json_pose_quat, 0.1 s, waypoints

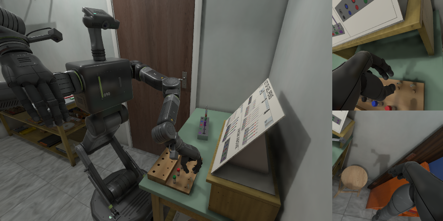R 371 -363 436, 0 0 -100, 100 0 0, 96, tips 15 -12 123, 21 106 124, 4 106 125, -13 107 122, -28 104 102. L 573 -15 77, 2 2 -100, -70 -72 -3, 16, tips 15 -32 124, 24 -62 126, 7 -62 126, -10 -40 66, -22 -39 59. Base. Camera 797 -464 589, -56 72 -42, 79 61 -2
{"right": {"position": [0.371, -0.363, 0.436], "rotation": [0.002, -0.707, -0.707, 0.000], "gripper": 0.096, "thumb": [0.015, -0.012, 0.123], "index": [0.021, 0.106, 0.124], "middle": [0.004, 0.106, 0.125], "ring": [-0.013, 0.107, 0.122], "little": [-0.028, 0.104, 0.102]}, "left": {"position": [0.573, -0.015, 0.077], "rotation": [0.013, -0.926, 0.376, -0.008], "gripper": 0.016, "thumb": [0.015, -0.032, 0.124], "index": [0.024, -0.062, 0.126], "middle": [0.007, -0.062, 0.126], "ring": [-0.010, -0.040, 0.066], "little": [-0.022, -0.039, 0.059]}, "base": [0.000, 0.000, 0.000]}

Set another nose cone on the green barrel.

{"right": {"position": [0.370, -0.363, 0.436], "rotation": [0.000, -0.707, -0.707, 0.001]}, "left": {"position": [0.573, -0.014, 0.037], "rotation": [0.013, -0.925, 0.379, -0.007], "gripper": 0.017, "thumb": [0.015, -0.031, 0.124], "ring": [-0.010, -0.040, 0.067], "little": [-0.021, -0.040, 0.059]}, "base": [0.001, 0.000, 0.000]}
